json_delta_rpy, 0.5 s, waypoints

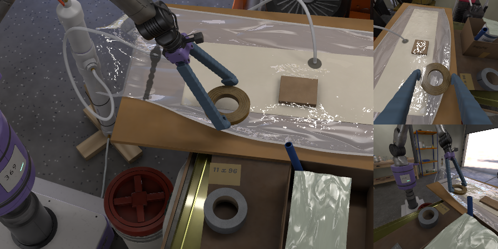R 716 418 137, 48 7 -88, 16 -99 1, 143. Camera 1033 -527 1658, -23 46 -85, 94 34 -7

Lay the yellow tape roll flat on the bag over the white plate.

{"arm": {"position": {"x": -36.1, "y": 136.4, "z": -12.5}, "rotation": {"roll": 0.5, "pitch": 0.0, "yaw": 10.4}, "grip": 0.72}}
